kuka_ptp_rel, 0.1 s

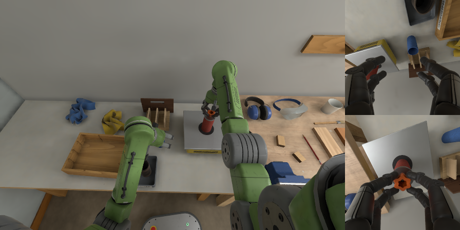R joints 8 4 78 20 45 -127 -29, 566 -265 152, 0 0 -100, 42 91 0, 15, tips 19 -15 145, 18 16 145, -18 16 146, -18 -15 146. L joints -28 -5 16 122 51 -136 -38, 446 6 167, 39 -21 -90, 46 89 0, 72, tips 19 44 146, 18 -44 146, -18 -44 146, -18 44 146. Torso joints 844. Base. Camera 105 -9 787, 59 -8 -80, -13 -99 0

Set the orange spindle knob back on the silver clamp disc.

R: PTP_REL {A1 0.00, A2 -0.03, A3 1.03, A4 -1.43, A5 -0.46, A6 0.74, A7 11.21}
R: GRIP(0.0)
L: PTP_REL {A1 0.00, A2 0.00, A3 0.13, A4 0.00, A5 0.15, A6 -0.22, A7 0.16}
L: GRIP(72.1)
